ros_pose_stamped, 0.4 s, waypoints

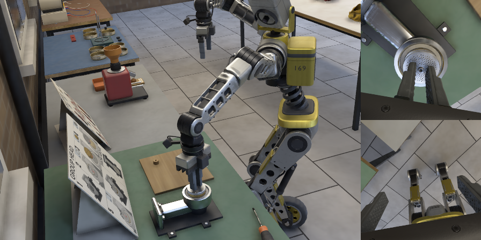R 342 9 1131, 0 0 -100, 0 -100 0, 110. L 213 734 950, 0 0 -100, -41 -91 0, 16. Base. Camera -104 1718 1709, 29 -84 -46, -95 -28 -10
right_pose: {position: {x: 0.3415, y: 0.0090, z: 1.1309}, orientation: {x: -1.000, y: 0.000, z: 0.000, w: 0.000}}
right_gripper: {position: 0.1100}
left_pose: {position: {x: 0.2131, y: 0.7338, z: 0.9498}, orientation: {x: -0.978, y: 0.208, z: -0.001, w: 0.002}}
left_gripper: {position: 0.0163}
base: {forward: 0.0000, left: 0.0000, turn_left: 0.000}

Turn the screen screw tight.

left_pose: {position: {x: 0.2130, y: 0.7339, z: 0.9499}, orientation: {x: -0.978, y: 0.209, z: -0.001, w: -0.002}}
left_gripper: {position: 0.0021}
